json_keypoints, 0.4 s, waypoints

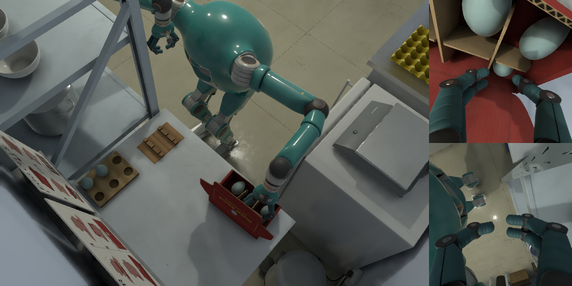R 283 -63 199, 8 0 -100, 97 -25 8, 18, tips 0 -18 130, 12 16 130, -12 17 130. L 460 663 66, 54 16 -82, -44 89 -12, 41, tips 0 29 146, 12 -27 146, -12 -30 147. Base. Camera 843 804 1376, -33 -31 -89, -74 67 4
{"right": {"points": [272.9, -62.2, 318.7, 264.6, -58.1, 197.6, 301.0, -67.3, 200.6], "thumb": [0.0, -18.1, 129.5], "index": [11.5, 16.5, 130.1], "middle": [-11.5, 16.7, 130.3]}, "left": {"points": [394.3, 643.6, 164.6, 446.1, 690.0, 62.1, 473.1, 635.8, 69.4], "thumb": [0.0, 29.4, 145.9], "index": [11.5, -27.0, 145.6], "middle": [-11.5, -30.4, 147.2]}, "base": [0.0, 0.0, 0.000]}

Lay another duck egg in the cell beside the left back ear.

{"right": {"points": [273.0, -62.1, 318.7, 264.6, -57.9, 197.5, 301.2, -67.2, 200.6], "thumb": [0.0, -17.7, 129.5], "index": [11.5, 16.7, 130.2], "middle": [-11.5, 16.9, 130.3]}, "left": {"points": [391.0, 640.8, 186.7, 439.1, 694.8, 83.4, 473.5, 625.8, 92.5], "thumb": [0.0, 37.5, 145.9], "index": [11.5, -39.1, 147.1], "middle": [-11.5, -36.4, 147.1]}, "base": [-0.1, 0.1, 0.000]}
